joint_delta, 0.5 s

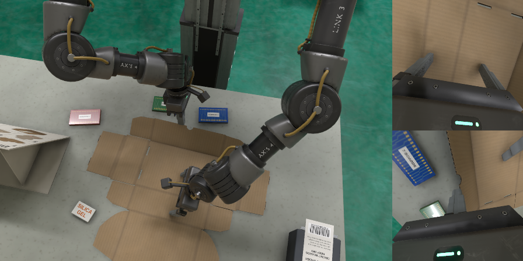R joints 54 0 -124 101 -54 -58 95, 283 -15 51, 28 13 -95, 96 -3 28, 0. L joints 50 7 -88 48 -47 -6 28, 505 32 18, -1 -38 -92, -100 3 0, 109. Torso joints 937. Base. Camera 721 104 943, -42 -7 -90, -22 98 3

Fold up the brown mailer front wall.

R588592543471632756339501 L493494494485508504490501 B500500500
